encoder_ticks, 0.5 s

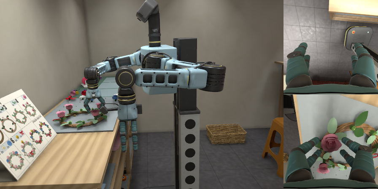R joints 78 28 -88 108 -104 97 -110, 409 -72 95, 3 -12 -99, 99 17 1, 53, tips 19 -35 130, 19 34 131, -19 33 130, -19 -34 131. L joints 96 134 -91 131 -91 95 -94, 203 501 158, 0 0 -100, 0 -100 0, 112, tips 19 66 131, 19 -66 131, -19 -66 131, -19 66 131. Torso joints 682. Base. Camera 181 1267 513, -4 -97 -25, -100 5 -5
2936,2370,1052,3279,867,3147,793,53,19,-35,130,19,34,131,-19,33,130,-19,-34,131,3141,3573,1015,3533,1014,3134,984,112,19,66,131,19,-66,131,-19,-66,131,-19,66,131,682,0,0,2048

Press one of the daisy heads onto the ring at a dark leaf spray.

2943,2617,1109,3367,919,3136,734,52,18,-32,131,19,32,131,-19,32,131,-19,-32,131,3141,3574,1015,3534,1014,3134,984,112,19,66,131,19,-66,131,-19,-66,131,-19,66,131,682,0,0,2048
